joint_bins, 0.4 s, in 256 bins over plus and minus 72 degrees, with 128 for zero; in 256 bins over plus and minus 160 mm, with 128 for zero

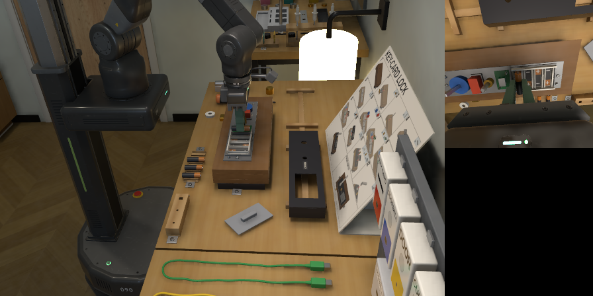R joints 25 42 92 0 45 -25, 462 -262 106, 0 0 -100, 0 -100 0, 13. Torso joints 486. Camera 584 -1263 721, -14 81 -56, 99 12 -8

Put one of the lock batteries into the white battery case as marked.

128 130 128 128 126 128 23 128
